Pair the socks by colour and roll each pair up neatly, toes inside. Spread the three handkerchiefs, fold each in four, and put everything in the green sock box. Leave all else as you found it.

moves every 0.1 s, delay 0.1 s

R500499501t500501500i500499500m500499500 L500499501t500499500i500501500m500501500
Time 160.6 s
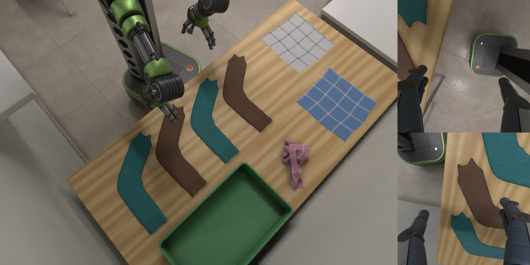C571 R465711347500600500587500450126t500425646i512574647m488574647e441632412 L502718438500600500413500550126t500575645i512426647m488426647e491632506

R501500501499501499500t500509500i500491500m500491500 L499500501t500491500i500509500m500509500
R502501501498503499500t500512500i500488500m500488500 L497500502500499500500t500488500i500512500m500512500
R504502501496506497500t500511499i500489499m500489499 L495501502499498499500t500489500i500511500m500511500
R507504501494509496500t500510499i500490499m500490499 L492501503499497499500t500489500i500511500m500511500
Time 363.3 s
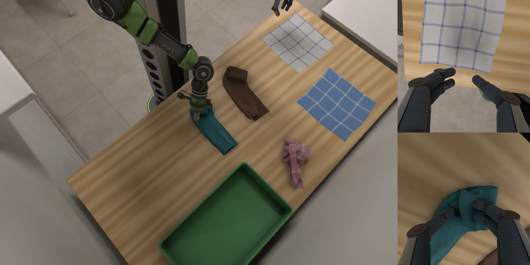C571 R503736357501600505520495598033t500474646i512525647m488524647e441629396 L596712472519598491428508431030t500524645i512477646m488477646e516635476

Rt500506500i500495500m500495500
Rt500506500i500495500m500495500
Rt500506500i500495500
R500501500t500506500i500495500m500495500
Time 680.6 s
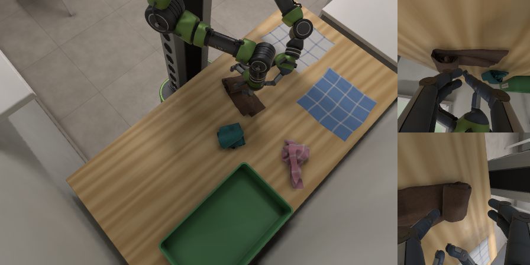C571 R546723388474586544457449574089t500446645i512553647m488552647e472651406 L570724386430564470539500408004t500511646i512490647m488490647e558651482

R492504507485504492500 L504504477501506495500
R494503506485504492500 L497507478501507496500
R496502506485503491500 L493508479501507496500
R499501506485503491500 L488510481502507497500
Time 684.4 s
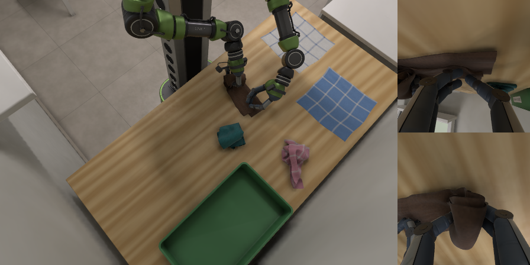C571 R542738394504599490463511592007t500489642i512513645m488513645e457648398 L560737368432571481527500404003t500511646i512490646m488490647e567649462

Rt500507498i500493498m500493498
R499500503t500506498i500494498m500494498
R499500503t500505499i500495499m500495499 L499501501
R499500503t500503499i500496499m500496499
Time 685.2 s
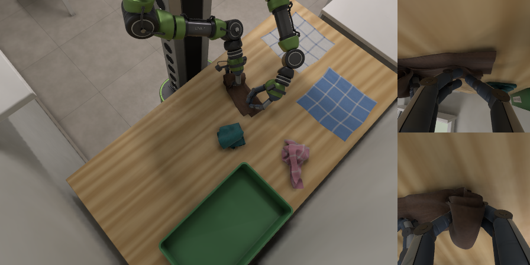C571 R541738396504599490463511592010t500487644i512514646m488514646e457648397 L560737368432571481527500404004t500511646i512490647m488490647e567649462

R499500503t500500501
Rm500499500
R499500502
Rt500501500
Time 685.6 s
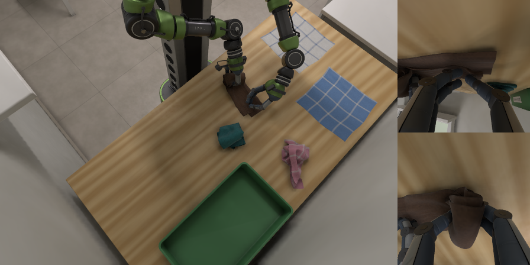C571 R541738396504599490463511592013t500485646i512515647m488515647e457648397 L560737368432571481527500404004t500511646i512490647m488490647e567649461

hold
hold
Rt500501500 Li500498502
Rm500499500
hold
hold
Li500498501
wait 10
Li500498500
hold
hold
hold
Li500498501
hold
hold
hold
hold
Li500498502
hold
hold
hold
hold
hold
hold
hold
Li500498501
hold
hold
hold
hold
hold
hold
Li500498500
hold
hold
hold
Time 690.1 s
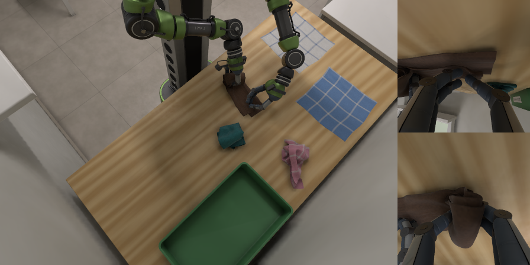C571 R541738396504599490463511592013t500485646i512515647m488515647e457648397 L560737368432571481527500404003t500511646i512490646m488490647e567649461

hold
hold
hold
hold
Li500499502
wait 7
Li500498500
hold
hold
hold
hold
hold
hold
Li500498501
hold
Rt500498500i500502500m500502500 L500497501
R500500499t500486501i500514501m500513501 L502491502
R501500498t500473500i500525500m500525500 L506484503499500500500
R502499497t500472500i500526500m500526500 L510477506i500500501
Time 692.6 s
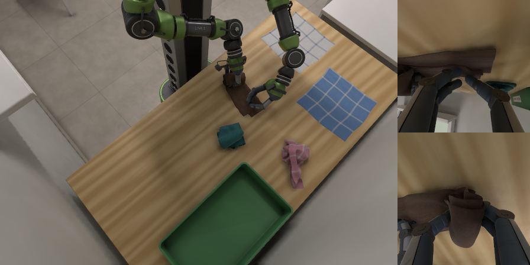C571 R541738396504599490463511592028t500477646i512522648m488522648e457648397 L561736368432571481527500404004t500511646i512489647m488490647e567649462

R502499497500499500500t500481499i500519499m500520499 L515474511i500501500
R502499497500498500500i500511499 L521473518
R502499497500497500500i500505499 L523476523500499501500i500501499
R502498496500497500500 L522480526499497502500
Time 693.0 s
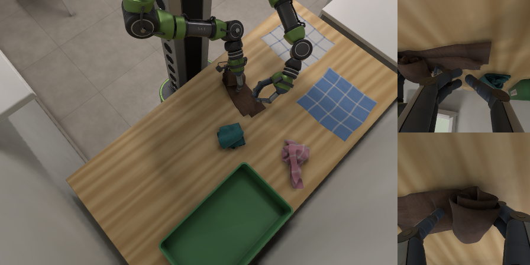C571 R542738395504599490462511592075t500454646i512545647m488545647e457648398 L566727372432571481527499404004t500511646i512489647m488490647e565650468

R502497495500497500500 L518484527499494503500
R503497495500497500500 L515487527498490505500
R503497495500497500500 L512490526498487506500
R504496495500497500500 L509493524497487506500
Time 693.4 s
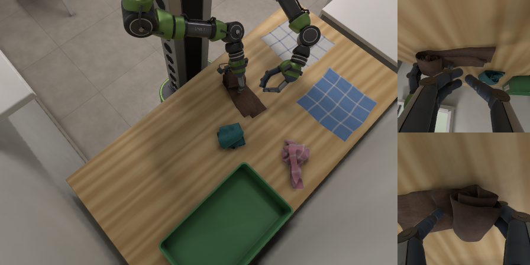C571 R543737393504599491458510590076t500453646i512546646m488546647e456648399 L573722382431567472536499407004t500511646i512490647m488490647e560651479

R504496494500497500500 L506496520498488505500
R504496493 L504497516498490505500
R504496493500497500500 L503499511
R504496493 L501499506499496502500
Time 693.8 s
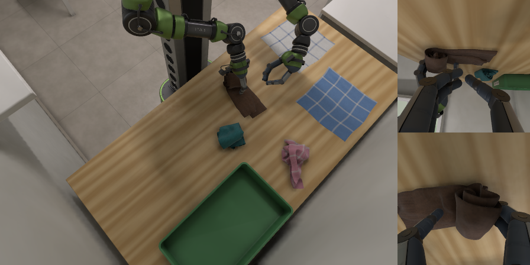C571 R544736391504600491456510589076t500453646i512546646m488546647e456648400 L575720387431562463547500412004t500511646i512490647m488490647e556651484

R504495492500497500500
R505495492499497500500
R505495492499497499500
R505495492500497499500
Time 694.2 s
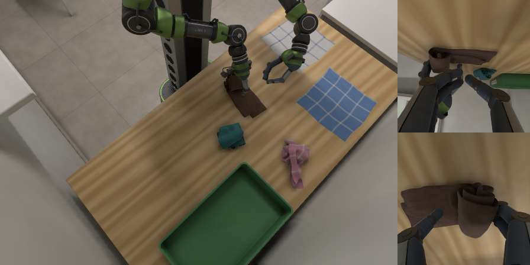C571 R546734387505599491452510587076t500453646i512546646m488546647e456648401 L576720388431561461549500413004t500511646i512490647m488490647e555651486

R505495491500497500500
R506494491500497500500
R506494492500497500500
R506495493500497500500 L500500501
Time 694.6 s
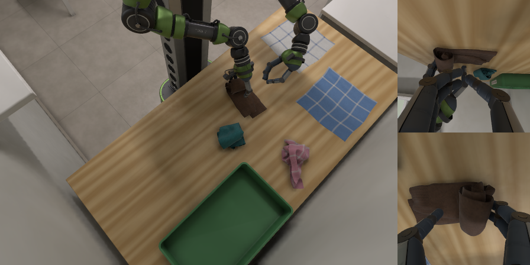C571 R548733385505599491449510586076t500453646i512546646m488546647e456648403 L576720388431561461549500413004t500511646i512490647m488490647e555651486

R505496494500497500500
R505496494
R504496493499498500500
R504497493499498500500
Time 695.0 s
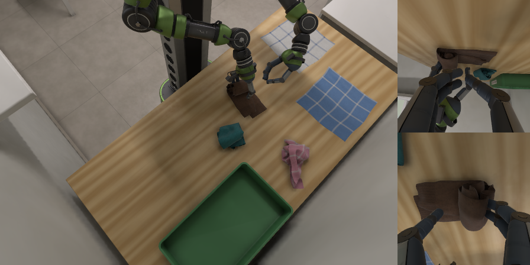C571 R550731382505600492447510584076t500453646i512547646m488546647e457648404 L576720388431561461549500413004t500511646i512490647m488490647e555651485

R505497493500498500500
R505497493500498500500
R504497494
hold
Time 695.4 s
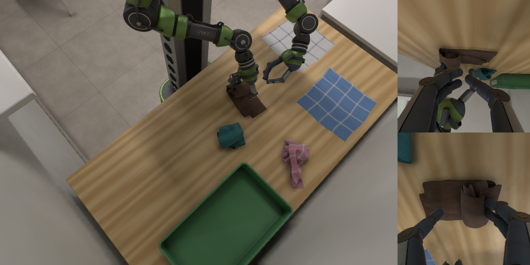C571 R552730380505600492445510583076t500453646i512547646m488546647e458648405 L576720388431561461549500413004t500511646i512490647m488490647e555651485

R501499499
hold
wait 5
R496499504499501499500t500497500i500502500m500502500
R492499508498502498500
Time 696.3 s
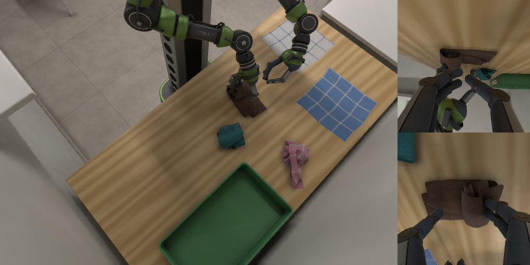C571 R552730379505599491445510583077t500453646i512547646m488546647e458648405 L576720388431561461549500413004t500511646i512490647m488490647e555651485

R490500511t500498500
R490501511
R492503511
R493506510
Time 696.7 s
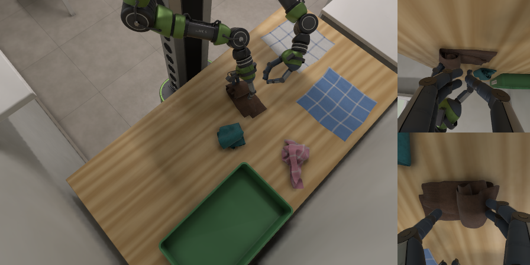C571 R550730382507599489446512583080t500451646i512548646m488548647e456648404 L576720388431561461549500413004t500511646i512490647m488490647e555651485

R494509508
R495511506
R497511504
R499510503
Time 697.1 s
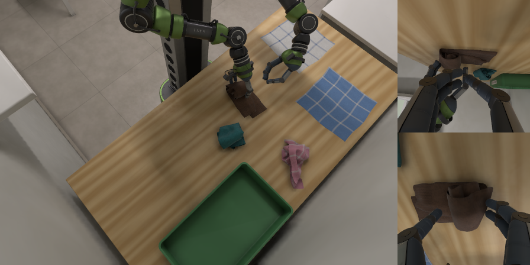C571 R548733384507599489446513583080t500451646i512548646m488548647e455647403 L576720388431561461549500413004t500511646i512490647m488490647e555651485

R500509501
R500509500
hold
R500503500
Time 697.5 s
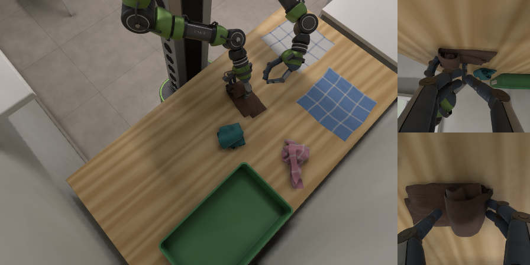C571 R548737385507599490446512583080t500451646i512548646m488548647e456648403 L576720388431561461549500413004t500511646i512490647m488490647e555651485

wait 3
Ri500499501m500499500
R499500501500501500500t500509500i500490500m500491500
Rt500511500i500488500m500488500
Rt500511500i500488500m500488500
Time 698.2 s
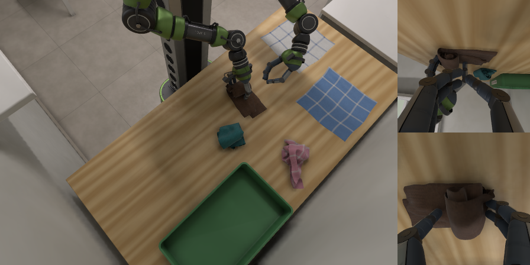C571 R548737385506599490447512584072t500455646i512544647m488544647e456648403 L576720388431561461549500413004t500511646i512490647m488490647e555651485

Rt500512500i500488500m500488500
R499500501t500512500i500488500m500488500
Rt500512500i500488500m500488500
Rt500511500i500488500m500489500
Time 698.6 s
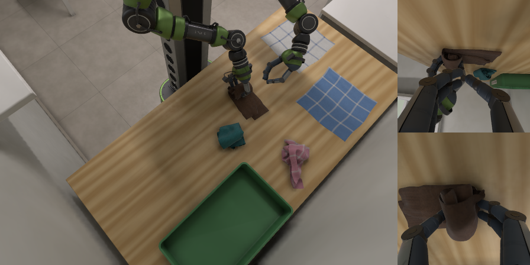C571 R548737385506599490447512584047t500467646i512532647m488531647e456648403 L576720388431561461549500413004t500511646i512490647m488490647e555651485

R499500501t500511497i500492498m500492498
Rt500520492i500485495m500485495
R499500502t500524490i500482494m500481494
Rt500516494i500487496m500486496
